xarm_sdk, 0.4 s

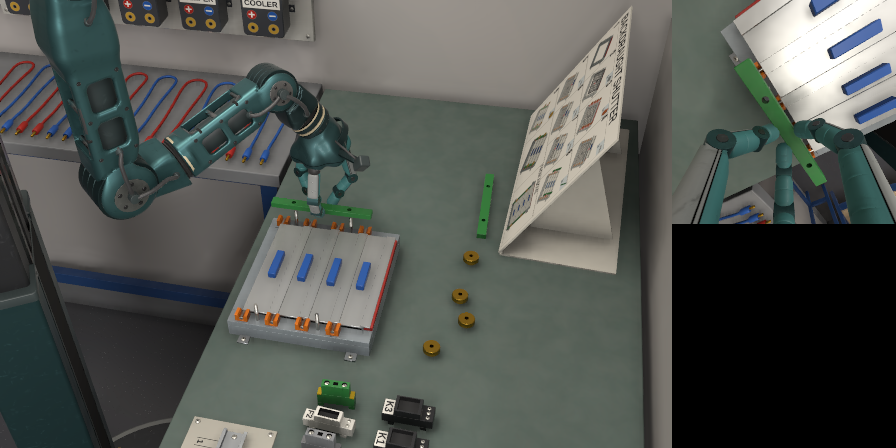R 386 65 86, -2 -3 -100, -100 4 2, 17, tips 0 -15 151, 18 10 152, -13 7 151. Base. Camera 87 -1027 1022, 21 72 -66, 95 -31 -4
arm.set_servo_cartesian([385.6, 65.1, 86.2, 178.9, -2.0, -92.1])
arm.set_gripper_position(98)
arm.move_thumb(0.0, -14.9, 150.6)
arm.move_index(18.2, 10.5, 152.1)
arm.move_middle(-12.7, 7.3, 150.5)
base.move(0.0, 0.0, 0.0)

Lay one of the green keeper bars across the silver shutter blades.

arm.set_servo_cartesian([388.6, 65.5, 80.9, 178.4, -3.2, -92.2])
arm.set_gripper_position(12)
arm.move_thumb(0.0, -11.1, 149.0)
arm.move_index(8.4, 5.1, 147.1)
arm.move_middle(-6.2, 3.4, 147.1)
